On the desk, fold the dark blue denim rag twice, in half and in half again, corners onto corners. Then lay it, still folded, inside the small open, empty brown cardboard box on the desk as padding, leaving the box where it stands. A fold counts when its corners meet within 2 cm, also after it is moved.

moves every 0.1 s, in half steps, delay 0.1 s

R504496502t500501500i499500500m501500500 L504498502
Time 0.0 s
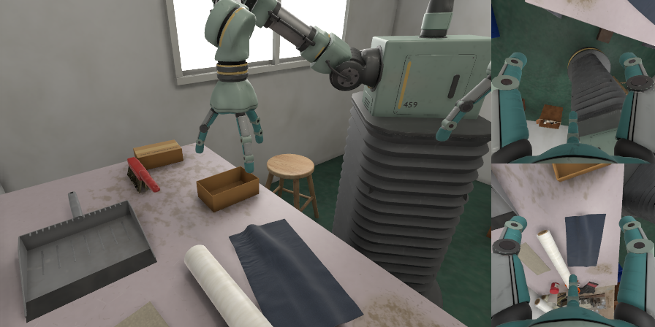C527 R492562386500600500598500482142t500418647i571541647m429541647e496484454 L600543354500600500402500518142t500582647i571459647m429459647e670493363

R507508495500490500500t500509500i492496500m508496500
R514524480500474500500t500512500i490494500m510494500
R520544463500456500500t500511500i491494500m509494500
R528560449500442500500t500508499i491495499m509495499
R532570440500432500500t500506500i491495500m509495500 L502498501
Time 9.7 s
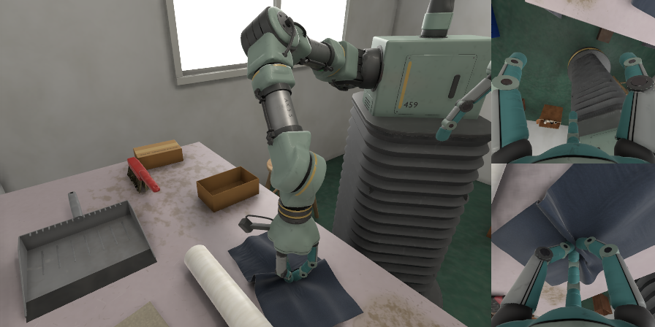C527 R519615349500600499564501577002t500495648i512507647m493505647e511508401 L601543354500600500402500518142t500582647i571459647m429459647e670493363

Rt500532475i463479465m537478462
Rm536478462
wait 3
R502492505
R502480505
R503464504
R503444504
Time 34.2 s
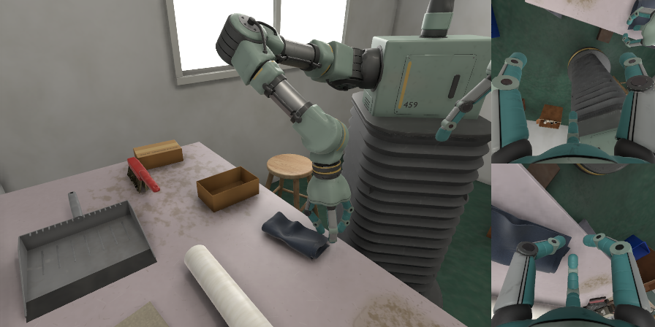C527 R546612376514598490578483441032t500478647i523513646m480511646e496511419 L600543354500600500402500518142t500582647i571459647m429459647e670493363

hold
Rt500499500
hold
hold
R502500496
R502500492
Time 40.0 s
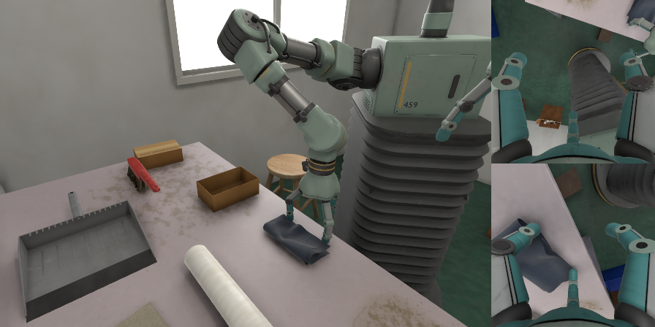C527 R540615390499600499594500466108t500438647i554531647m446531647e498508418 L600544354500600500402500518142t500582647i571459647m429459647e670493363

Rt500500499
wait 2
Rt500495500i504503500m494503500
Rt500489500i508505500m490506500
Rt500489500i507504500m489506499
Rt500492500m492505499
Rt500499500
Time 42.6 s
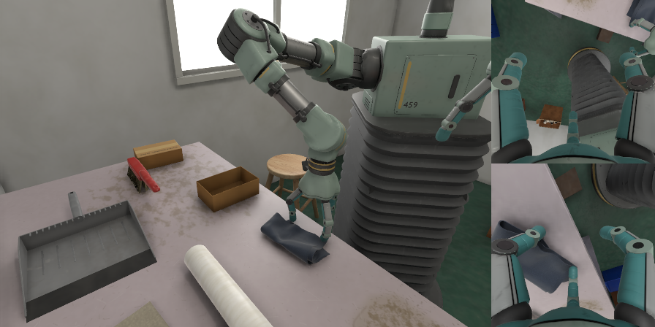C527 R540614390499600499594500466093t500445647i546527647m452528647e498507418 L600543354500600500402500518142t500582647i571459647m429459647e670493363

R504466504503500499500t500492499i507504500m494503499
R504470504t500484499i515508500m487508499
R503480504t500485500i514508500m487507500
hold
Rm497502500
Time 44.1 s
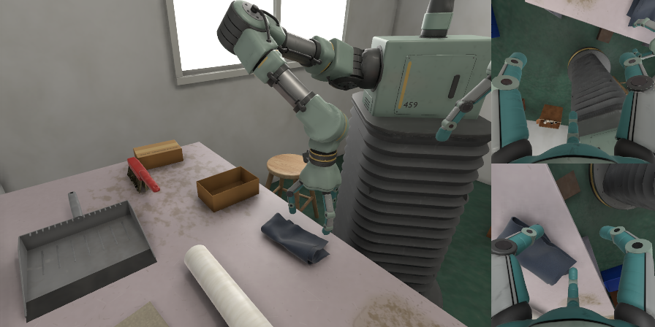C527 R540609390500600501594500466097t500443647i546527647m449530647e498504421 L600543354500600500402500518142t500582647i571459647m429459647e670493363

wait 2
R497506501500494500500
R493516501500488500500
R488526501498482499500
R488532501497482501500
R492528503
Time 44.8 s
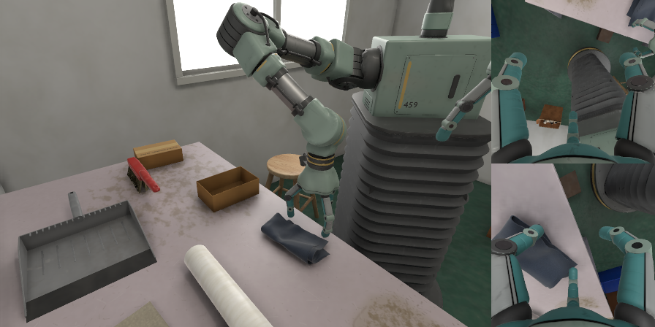C527 R539612390501600501596500471096t500442647i545526647m449529647e497505420 L600543354500600500402500518142t500582647i571459647m429459647e670493363

R496522503
hold
hold
hold
hold
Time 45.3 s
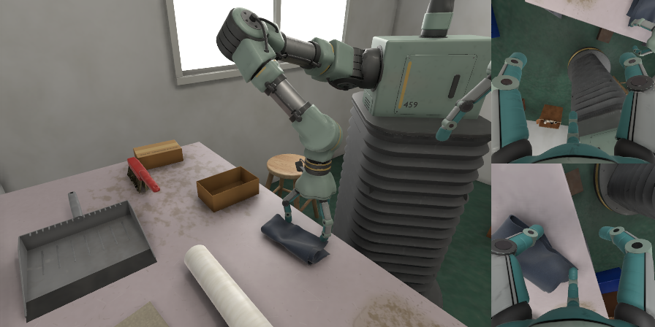C527 R538615390500600499597500476096t500442647i545526647m449529646e497507420 L601543354500600500402500518142t500582647i571459647m429459647e670493363

Rm491505500
hold
Rm491505500
Rm493504500
hold
hold
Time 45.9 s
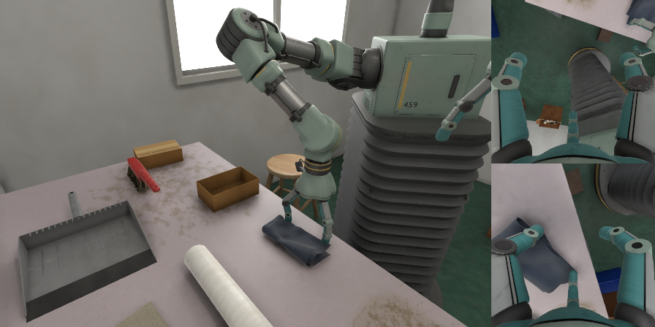C527 R538615390500600499597500475103t500443647i545526647m440534647e497507420 L600543354500600500402500518142t500582647i571459647m429459647e670493363

hold
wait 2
Rt500488500m498501502
hold
Rm497502501
Rm494504499
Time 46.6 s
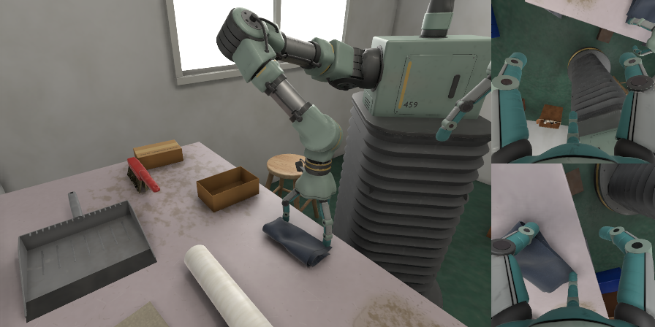C527 R538615390500600499597500476112t500434647i545526647m436536648e497507420 L601543354500600500402500518142t500582647i571459647m429459647e670493363

Rm494504499
hold
hold
hold
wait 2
R515466505501506498500
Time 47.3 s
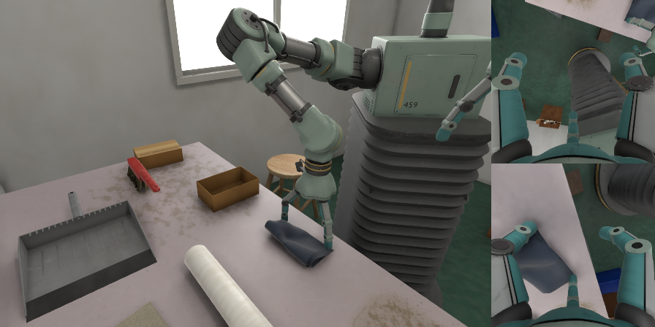C527 R538615390500600499597500476118t500432647i545526647m429540647e497507419 L600543354500600500402500518142t500582647i571459647m429459647e670493363

R524432501502516496500
R526408470502534496500
R520404436501548498500
R513420424502550501500
R509448442502536501500
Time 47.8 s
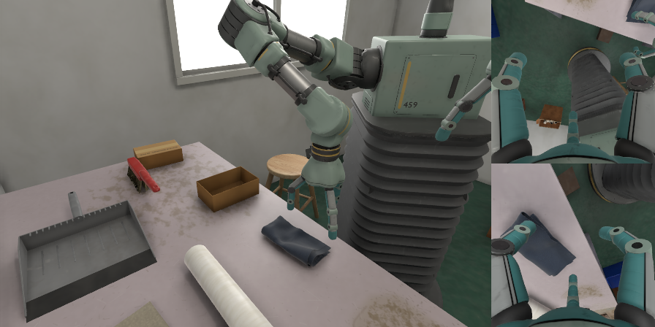C527 R541603385501600500591499459119t500431647i545526647m429541647e498501421 L600543354500600500402500518142t500582647i571459647m429459647e670493363

hold
R503488490
hold
hold
hold
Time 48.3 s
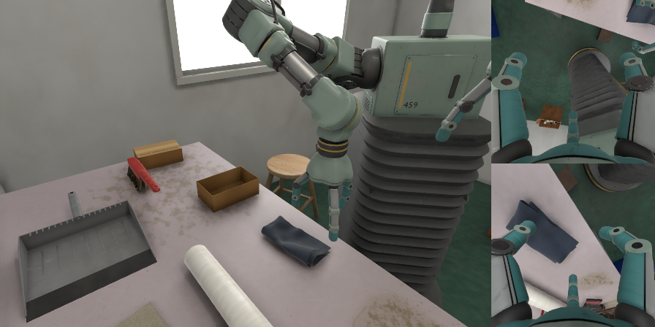C527 R542598379501600501586500448119t500431647i545526647m429541647e501498419 L600543354500600500402500518142t500582647i571459647m429459647e670493363

Rt500502500m503499500
Rm502499499
Rm502499499
Rm503498500
Rm505497500
Rm506496500
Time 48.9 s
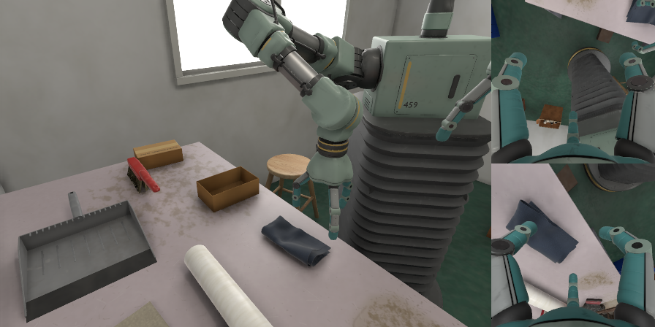C527 R542598379501600501586500448115t500433647i545526647m433538647e501498419 L600543354500600500402500518142t500582647i571459647m429459647e670493363

Rm506497500
Rm505497500
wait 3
R497516519496490504500
R492536538494478508500
R486560560489464513500
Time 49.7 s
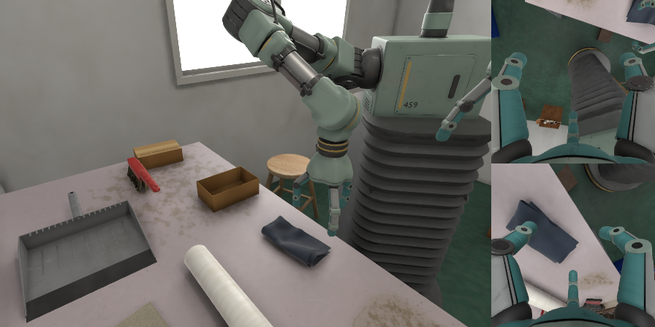C527 R542598379500600500586500449108t500433647i545526647m442534647e501498419 L600543354500600500402500518142t500582647i571459647m429459647e670493363

R484570568488458514500
R486566555489466513500
R490556533
R494544513
R496536503499496502500
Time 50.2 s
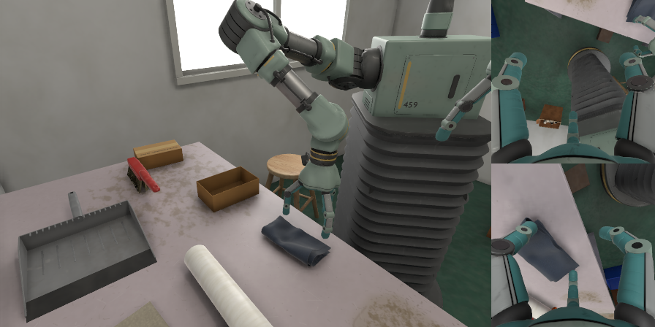C527 R538611389493600493595504469108t500433647i545526647m442534647e499503419 L600543354500600500402500518142t500582647i571459647m429459647e670493363

R497526501
R500516500
R502508501
hold
hold
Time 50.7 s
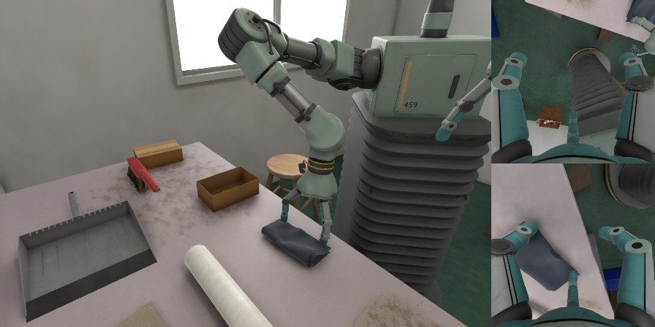C527 R538616389493599492595505470109t500433647i545526647m441533647e498508417 L601543354500600500402500518142t500582647i571459647m429459647e670493363

hold
Rt500494501m495503501
hold
Rt500494500m495504501
Rt500494499m494504500
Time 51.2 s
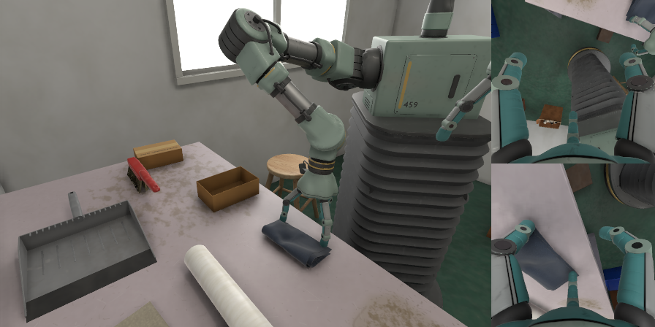C527 R538616389492599492595505470114t500429648i545526647m437535647e498508417 L601543354500600500402500518142t500582647i571459647m429459647e670493363

hold
Rm497503499
hold
Rt500499500
hold
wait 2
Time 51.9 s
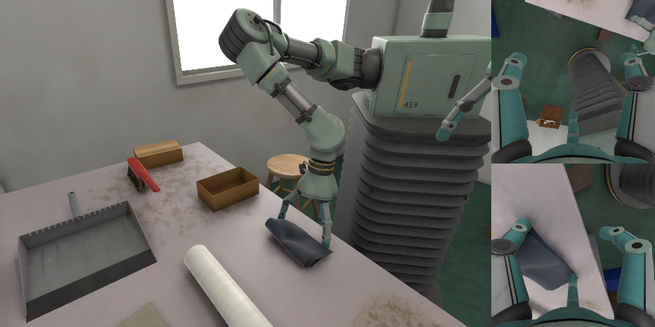C527 R538616389492599492595505471122t500424647i545526647m432539647e498508417 L600543354500600500402500518142t500582647i571459647m429459647e670493363

hold
R509462500502508496500
R515426492504518493500
R513402460507534490500
R508400430509548487500
R502416416511550487500
R502438429508542488500
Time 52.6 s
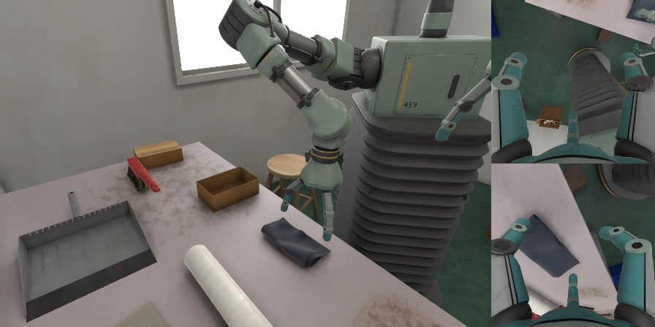C527 R539605385495600496590503457122t500423647i545526647m432539647e499500420 L600543354500600500402500518142t500582647i571459647m429459647e670493363

R502464456
R503482481
hold
hold
hold
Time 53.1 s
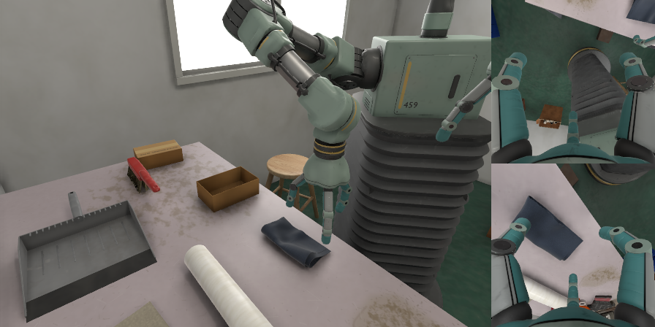C527 R539597375500600500581500441122t500423647i545526647m432539647e501497419 L600544354500600500402500518142t500582647i571459647m429459647e670493363

Rt500503500i497498500m503498500
Rt500515502i485491500m512493502
Ri492495504m521488505
Rt500513501i492495504m521488504
Rt500510500i491495503m519489502
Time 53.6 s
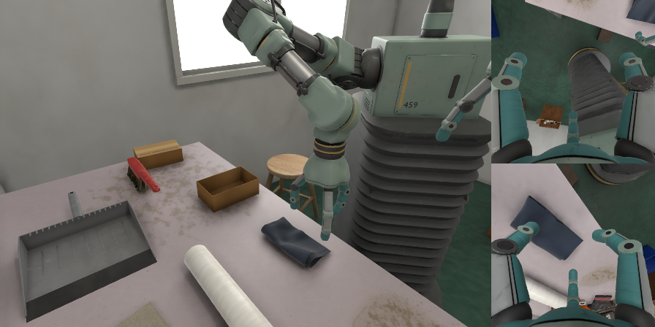C527 R539597375500600500581500441095t500437649i536521649m446531650e501497419 L600543354500600500402500518142t500582647i571459647m429459647e670493363

Rt500509498i487493500m519489500
Rt500508498i485492499m517490500
Ri485492498m515491500
Ri486492497m515492499
Rt500501500i488493497m515491498
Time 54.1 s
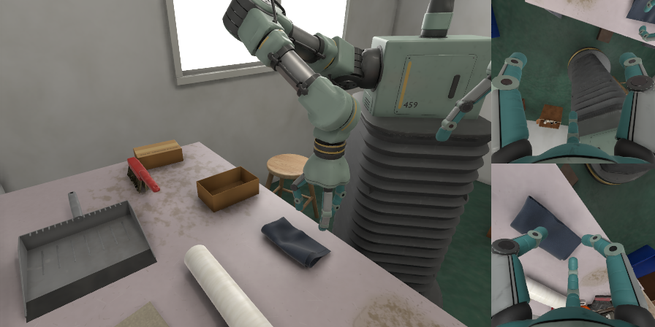C527 R539597375500600500581500441054t500449647i518511650m472516651e501497419 L600543354500600500402500518142t500582647i571459647m429459647e670493363

Rm515491496
Rm512493496
hold
Rm504498499
R500500500500502500500
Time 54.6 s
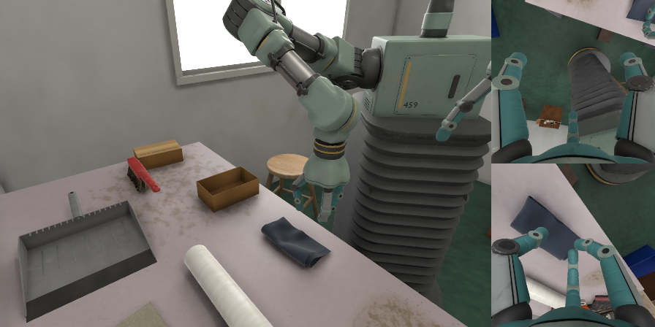C527 R539597375500600500581500441032t500449647i509505647m490506647e501497419 L600543354500600500402500518142t500582647i571459647m429459647e670493363

R485512490498512499500
R464530478498524499500
R445550466497536496500
R436562462497544496500
R448562470497534496500
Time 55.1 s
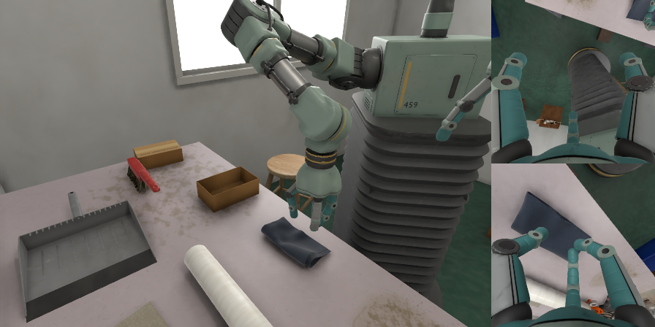C527 R533603372501600499573499432031t500449647i509505647m491505647e500501419 L601543354500600500402500518142t500582647i571459647m429459647e670493363

R467554481498522499500
R487544491
R496538498
R502530501
R502524501
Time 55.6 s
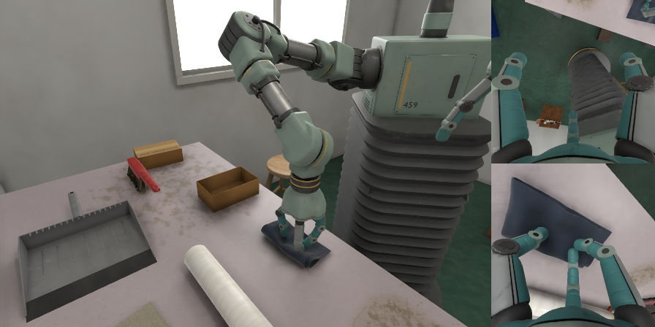C527 R528613368502600499564498423031t500449647i509505647m491505647e498509416 L600543354500600500402500518142t500582647i571459647m429459647e670493363

hold
hold
hold
hold
Rt500505500i496498500m504498500
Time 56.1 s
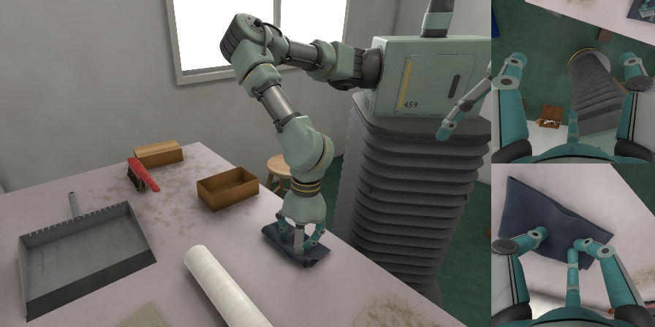C527 R528614368501600499564498423031t500449647i508505647m491504646e499510415 L601543354500600500402500518142t500582647i571459647m429459647e670493363

hold
Ri495498500m504498500
Rt500505500i499500500m505498500
R500508504t500505500m501501499
Rt500505500
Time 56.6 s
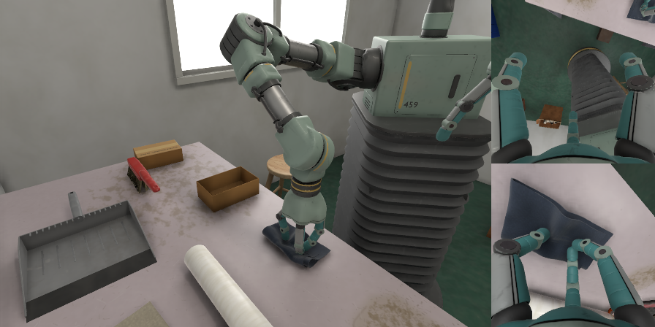C527 R528614368501600498564498423025t500453647i507503647m494502647e499510415 L601543354500600500402500518142t500582647i571459647m429459647e670493363

Rt500505500m500501499
hold
Rt500505500
hold
Rt500505500
R501506503498500499500
Rt500505499i493496496m506497496
Rt500519495i478488484m521488485
Rt500530490i468481470m532482471
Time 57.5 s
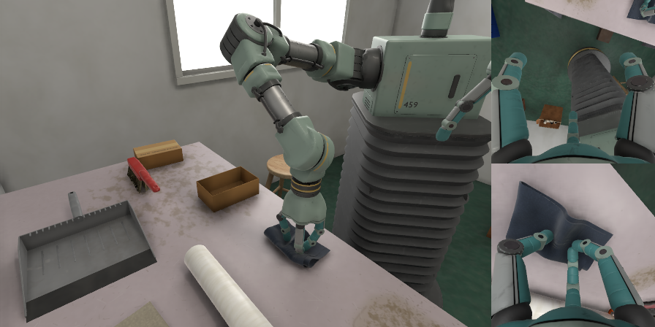C527 R528615368501600499564498423019t500459646i505502646m494502645e499510415 L601543354500600500402500518142t500582647i571459647m429459647e670493363

Rt500531488i464482464m536482466
Rt500521491i462485466m537486467
Ri462486466m537487467
Rt500520491i462486465m538487466
Rt500521490i461486463
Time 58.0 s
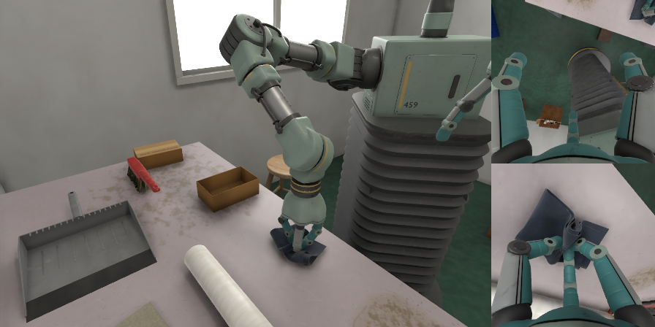C527 R528615368502600498564497423011t500475643i504494645m495494644e499510415 L601543354500600500402500518142t500582647i571459647m429459647e670493363

R500504504m539486464
Rt500522490
hold
Rm539486463
Rm540486463
Rt500523489i460485462
Rm540486462
hold
Ri460486461
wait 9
R502494505
R501482507
R501462507
R498440508
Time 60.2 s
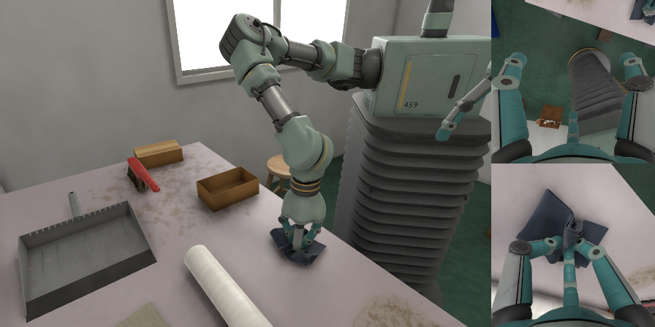C527 R528614368502600498564497423010t500475643i504494646m495494646e498510416 L600544354500600500402500518142t500582647i571459647m429459647e670493363

R496410513502500501500
R492390521e494446548
R483380534503498504500e491440563
R476384548503494504500e484448577
R465406565500474504500
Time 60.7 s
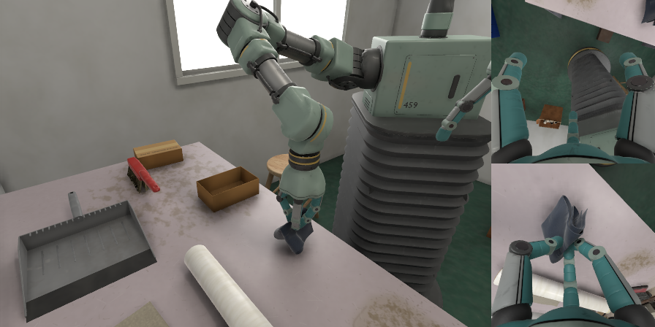C527 R526598371501600498564498423010t500475643i505494646m496494646e497501424 L601543354500600500402500518142t500582647i571459647m429459647e670493363

R456432579496450503500
R447460594492430503500
R443480601492422503500
R447492599492426503500i460485460
R452498588492434503500t500523488e465564625
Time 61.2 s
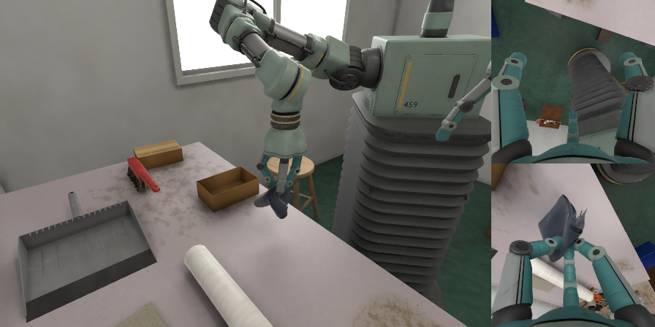C527 R517585385500600495584497446010t500476643i504494646m495494646e490498447 L600543354500600500402500518142t500582647i571459647m429459647e670493363

R456500579494440504500m540485460e471574617
R462500573495446502500e484554604
R464500567495448502500e500516589
R465500565495450502500e516470575
R463498571495448502500e529440572
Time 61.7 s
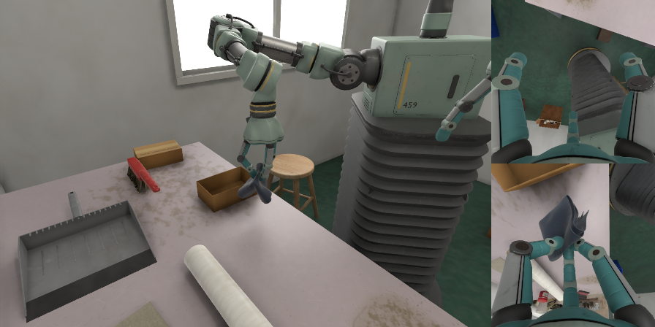C527 R508586401503600491599496484010t500476643i504494646m495494646e485509471 L600543354500600500402500518142t500582647i571459647m429459647e670493363

R452498588494440504500e540430580
R443498601492430503500e547434590
R436500611490422502500
R437500609490422502500
R445500593492432503500
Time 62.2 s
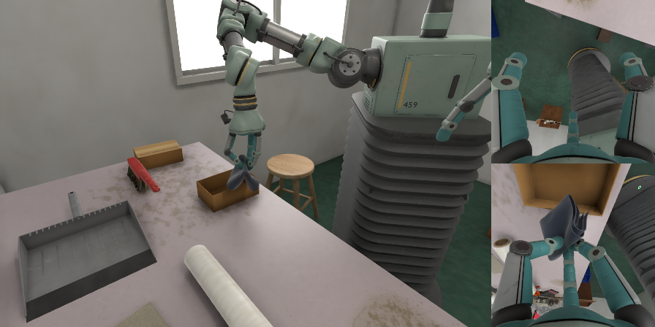C527 R498586417506599487596497526010t500476643i503495646m494494646e493496488 L601543354500600500402500518142t500582647i571459647m429459647e670493363

R460500572494448504500
R476500544496468503500
Rt500522489
hold
hold
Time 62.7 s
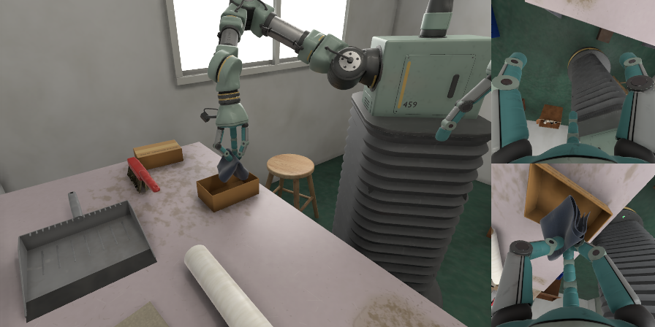C527 R490586430510598485583500556010t500476643i503495646m494494646e498493498 L600543354500600500402500518142t500582647i571459647m429459647e670493363

hold
hold
R504516504496498498500
R504536506494498495500
R505560507
R504572506496500496500
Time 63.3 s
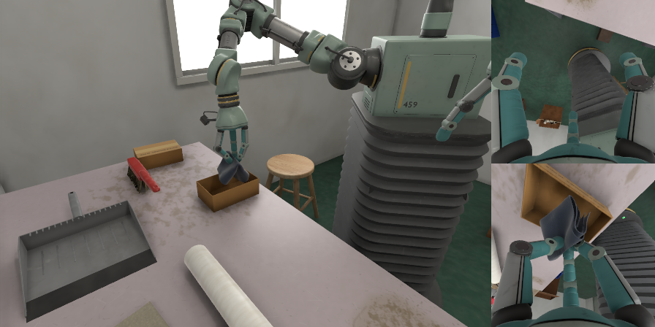C527 R490590430511598484582500557010t500476643i503495646m494494646e498494499 L601543354500600500402500518142t500582647i571459647m429459647e670493363

R504574504502500501500
R504568502508500506500
R503558499516500512500
R499550497521500517500
R497540496521500517500
